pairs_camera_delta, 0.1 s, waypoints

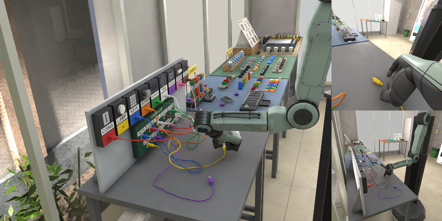R 265 160 1374, 1 65 76, 99 -13 9, 11, tips 22 35 129, 23 78 131, 8 53 89, -13 48 79. Base. Camera 1550, -8 -93 -36

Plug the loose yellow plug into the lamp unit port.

position x=-2 y=+2 z=+29 rotation rx=-0.1 ry=-0.1 rz=+0.0 grip=+1 thumb thumb_x=+0 thumb_y=+0 thumb_z=+0 index index_x=+1 index_y=+1 index_z=-1 middle middle_x=+0 middle_y=+0 middle_z=+0 ring ring_x=+0 ring_y=+0 ring_z=+0 | base forward=+0 left=+0 turn_left=+0.0
